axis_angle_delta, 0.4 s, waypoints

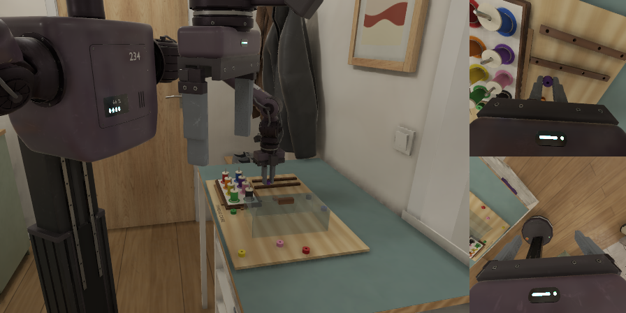R 466 -212 450, 0 0 -100, 0 -100 0, 110. L 292 557 55, 1 0 -100, 71 71 0, 19. Base. Camera 623 -545 559, -37 87 -34, 92 40 1

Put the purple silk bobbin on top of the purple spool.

right position: -0.1 0.0 0.0; rotation: 0.60 -0.80 -0.04 0.1
left position: -5.8 -2.1 5.2; rotation: -0.47 0.88 0.07 0.2; gripper: 0.0
base: 0.0 0.0 0.0
